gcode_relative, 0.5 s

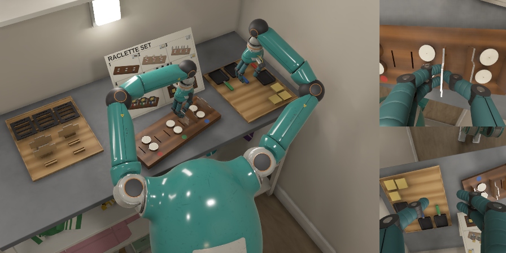R 468 -333 254, 1 0 -100, -14 99 0, 46, tips 0 -32 145, 12 31 146, -12 31 147. L 476 -57 97, -4 8 -100, 44 -89 -9, 0, tips 0 7 144, 12 -7 146, -12 -7 146. Base. Camera -674 304 1431, 61 -21 -76, -28 -96 4

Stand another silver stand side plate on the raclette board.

T1 G91 G1 X0.0 Y0.0 Z0.0 A0.0 B0.0 C0.0 S46.6
T2 G91 G1 X-1.2 Y0.5 Z-8.1
